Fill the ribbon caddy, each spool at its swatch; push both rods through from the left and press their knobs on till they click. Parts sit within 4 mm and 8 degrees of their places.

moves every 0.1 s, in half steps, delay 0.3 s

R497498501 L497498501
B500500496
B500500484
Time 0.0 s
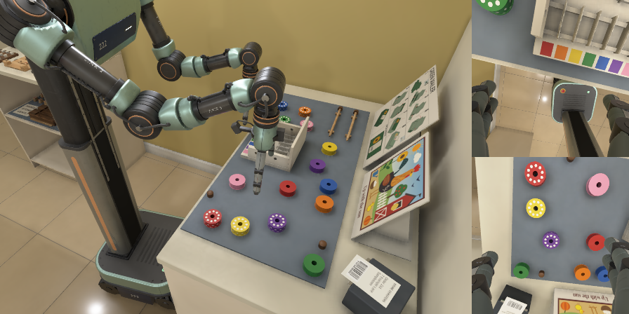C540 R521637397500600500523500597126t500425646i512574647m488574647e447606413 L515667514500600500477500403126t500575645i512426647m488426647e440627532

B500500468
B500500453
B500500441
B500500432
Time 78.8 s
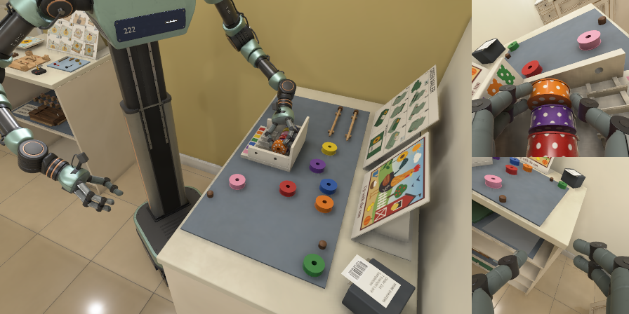C540 R416663394586547480499463407056t500463645i512536646m488537647e318597456 L542677473483543411419545537047t500532645i512471646m488466646e505617578

hold
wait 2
Lt500492499i500503500m500509499
Lt500497500i500501500m500503500
Lt500501500i500499500m500499500
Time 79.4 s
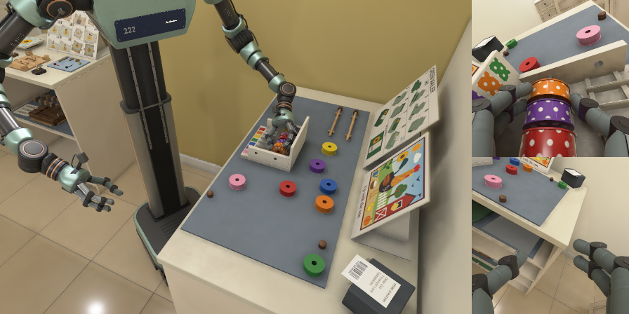C540 R416663394586547480499463407056t500463645i512536646m488537647e318597456 L543679473483543411419545537047t500532645i512471646m488466646e505617577

Lt500502500i500498500m500498500
Lt500503500i500496500m500497500
hold
Lt500502500i500497500
Li500497500m500501500
L499496502t500501500
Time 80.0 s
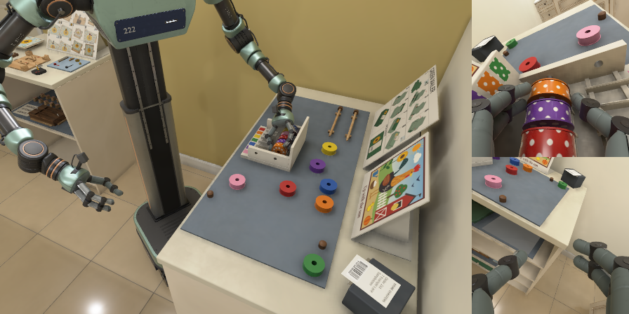C540 R416663394586547480499463407056t500463645i512536646m488537647e318597456 L543679473483543411419545537053t500535646i512468646m488463647e505617577

L496482502
L495462504t500501500
L492446505503498499500
L493438507506498499500
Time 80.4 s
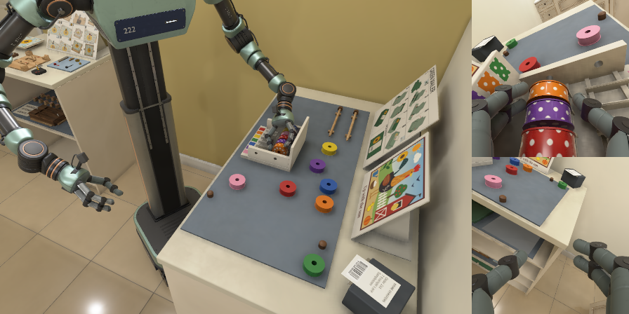C540 R416663394586547480499463407056t500463645i512536646m488537647e318597456 L543678473483543411419545537055t500536646i512465646m488463647e505617578

L495444516518498494500
L500456526530496490500t500501500i500499500
L506470536536494487500
L508484545539494487500t500502500i500497500m500498500
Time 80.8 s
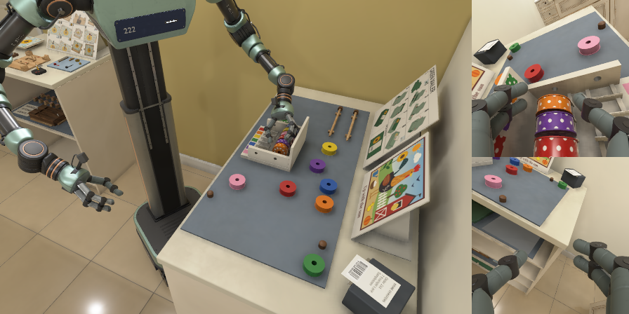C540 R416663394586547480499463407056t500463645i512536646m488537647e318597456 L542668475485547413419544538056t500537646i512465646m488463647e510608587

L508494552544494485500t500502500
L509500557550494484500t500503500i500496501m500497500
L512504560553492483500t500503500i500497500
L513506562556490483500t500503500i500497500m500497500
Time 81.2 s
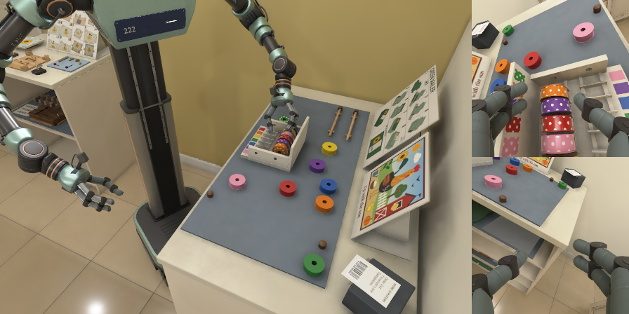C540 R416663394586547480499463407056t500463645i512536646m488537647e318597456 L543663483493569428422541547058t500538646i512463646m488463647e521593594

L515506563557490481500
L513508567557490481500
L512510568558490482500
L512514571558492482500
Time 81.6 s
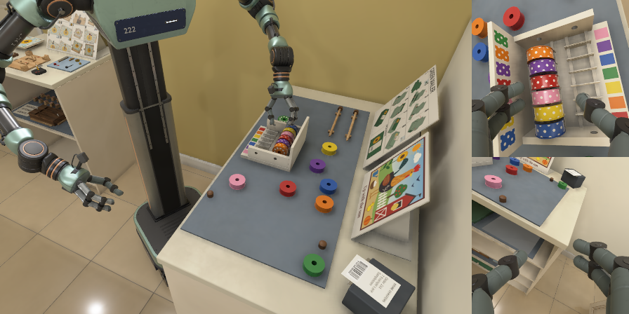C540 R416663394586547480499463407056t500463645i512536646m488537647e318597456 L545665494504589455423532556064t500541646i512460647m488461647e525589594

L513518574557492484500
L512524576559492485500
L509530572553494486500
L507534561545496488500
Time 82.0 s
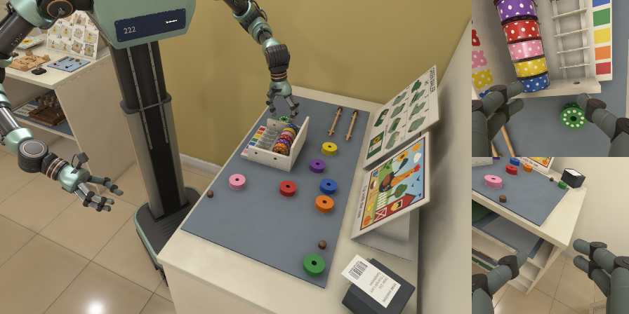C540 R416663394586547480499463407056t500463645i512536646m488537647e318597456 L549668511521598499423517561066t500542646i512459646m488459647e512608586

L506536544534496491500
L501534524524498496500
L498522511513500498500
hold
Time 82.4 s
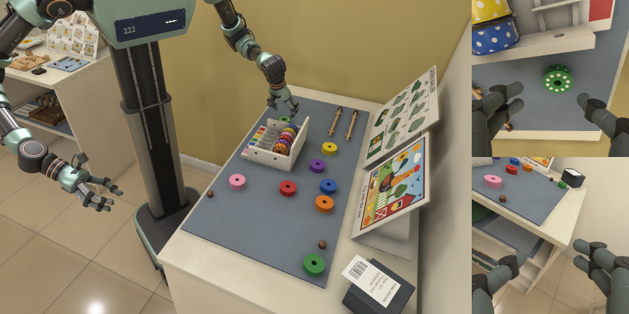C540 R416663394586547480499463407056t500463645i512536646m488537647e318597456 L552673525530590533421504561066t500542646i512459646m488459647e499620576

hold
hold
L501520503
L501538503t500499500i500501500m500501500
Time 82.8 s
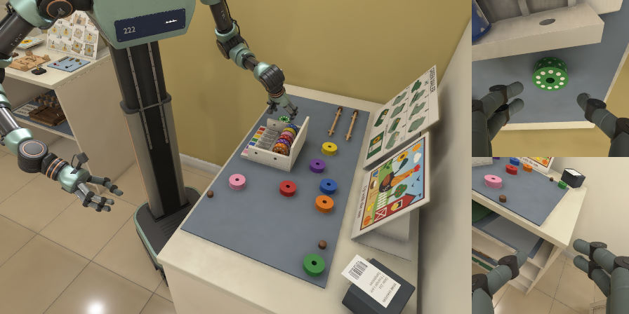C540 R416663394586547480499463407056t500463645i512536646m488537647e318597456 L552677528531586540421500561066t500542646i512459646m488459647e496622573

L499544502
L500536500
L500530500t500496500i500503500m500503500
L501524503t500497500i500503500m500503500
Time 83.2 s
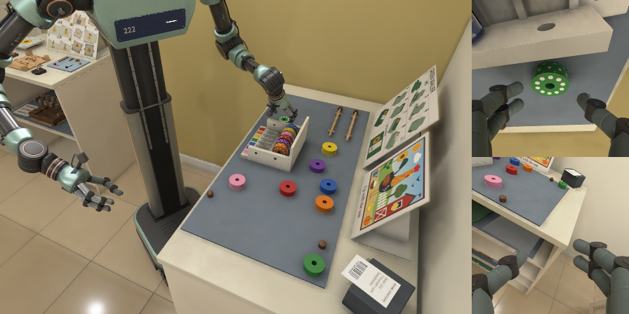C540 R416663394586547480499463407056t500463645i512536646m488537647e318597456 L552682528531586540421500561065t500542646i512459646m488459647e493623571

L501514503t500489500i500511500m500511500
Lt500489500i500512501m500512500
Lt500497499i500503500m500502499
Lt500495498i500507499m500504498
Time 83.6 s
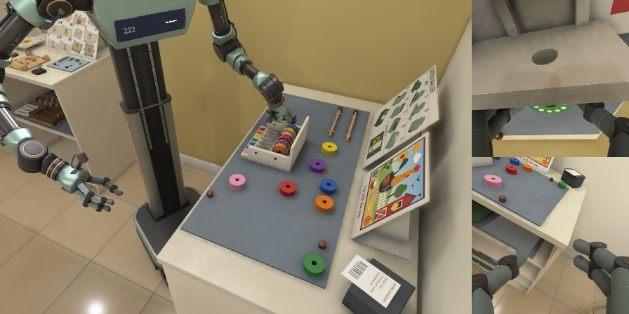C540 R416663394586547480499463407056t500463645i512536646m488537647e318597456 L553687527531586540421500561060t500539646i512462646m488462647e492624570

Lt500491497i500509498m500508498
L497502505i500510499
L495484504500500504500t500490499m500510499
L496462502495502504500m500512498
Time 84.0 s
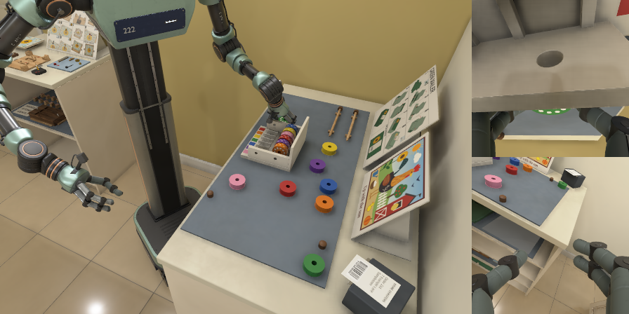C540 R416663394586547480499463407056t500463645i512536646m488537647e318597456 L553688527532586540421501561052t500534645i512464646m488465646e492624570

L498438487487508506500t500490498m500513498
L495424471475514510500t500489498
L491422447462518516500
L487432430457518520500
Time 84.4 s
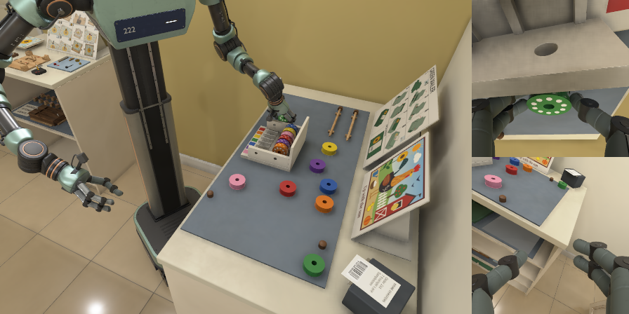C540 R416663394586547480499463407056t500463645i512536646m488537647e318597456 L552683527531588537421501562047t500532645i512470646m488466646e496622575

L485444422452516524500
L481456420449514525500
L480466422446510526500
L482472423445508525500
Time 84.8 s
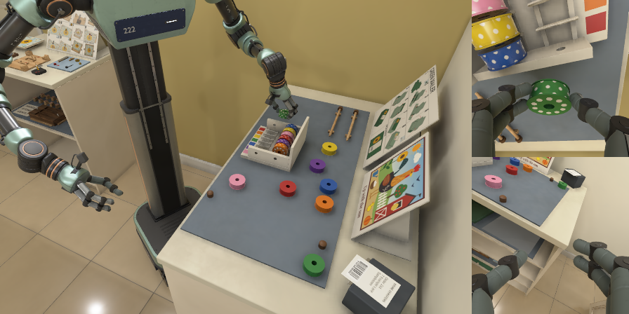C540 R416663394586547480499463407056t500463645i512536646m488537647e318597456 L550668514523597509429510570047t500532645i512470646m488466646e513608585

L483478426444504526500
L482484430445502525500
L482490430443500523500
L484494431444500522500
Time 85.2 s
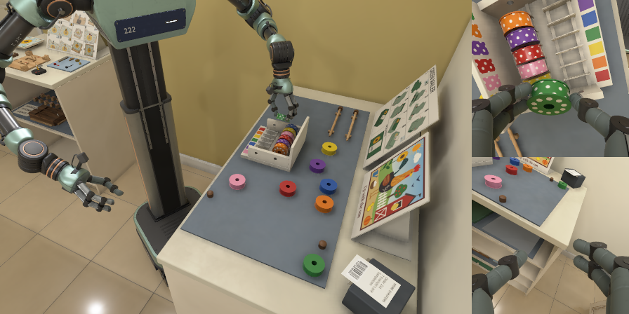C540 R416663394586547480499463407056t500463645i512536646m488537647e318597456 L546662497505596472431524569047t500532645i512470646m488466646e526592591

L485498429442498521500
L487500430443496519500
L488508440451494514500
L490514451459494512500
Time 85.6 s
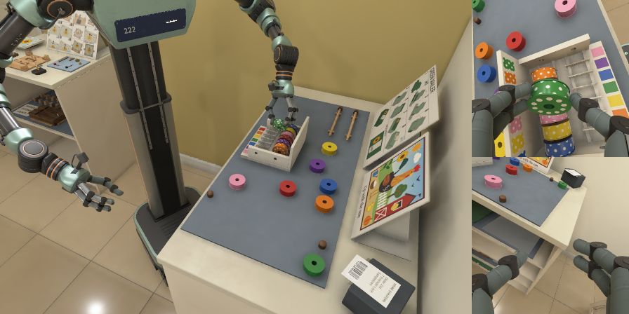C540 R416663394586547480499463407056t500463645i512536646m488537647e318597456 L542660482490578438426536557047t500532645i512470646m488466646e522597591

L494520468469496509500
L497520482478498505500
L499514494489498503500
L500504500
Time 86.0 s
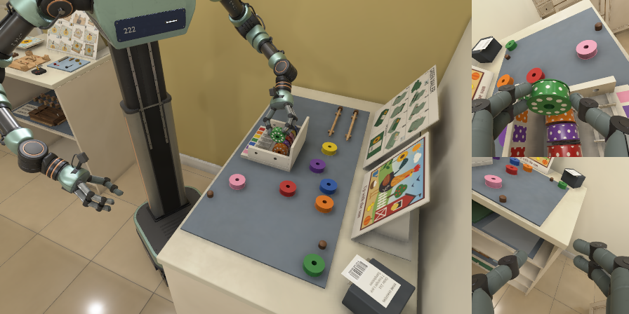C540 R416663394586547480499463407056t500463645i512536646m488537647e318597456 L539661470485552416420544541047t500532645i512470646m488466646e509611585

hold
hold
L499520502500502500500
L499540502497502501500
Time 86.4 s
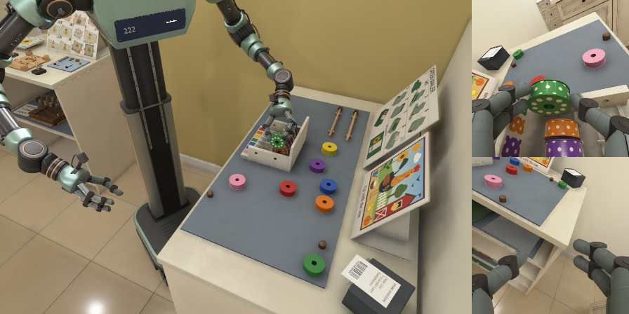C540 R416663394586547480499463407056t500463645i512536646m488537647e318597456 L539664468486545412419545536047t500532645i512470646m488466646e507613583

L498548499
L499544497499500502500
L502536497
L503532499
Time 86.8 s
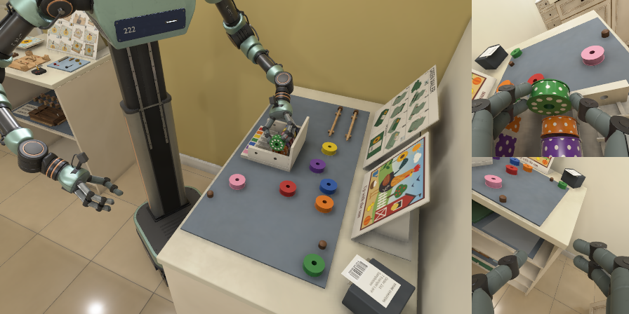C540 R416663394586547480499463407056t500463645i512536646m488537647e318597456 L539669468485544412419545537047t500532645i512470646m488466646e504616579

L502526501
L500520500
L500510500
hold
